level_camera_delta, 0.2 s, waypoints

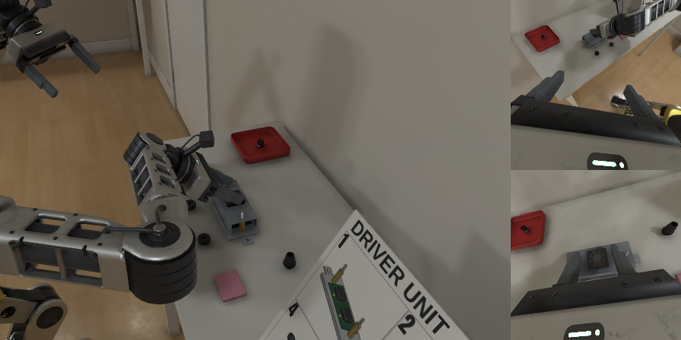R -35 575 711, 73 62 29, 38 -1 -92, 54. L -373 400 857, 70 63 -33, -46 5 -88, 110. Camera 1450, 1 59 81, 100 -2 0

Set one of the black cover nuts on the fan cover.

R493489488488494510500 L500501500
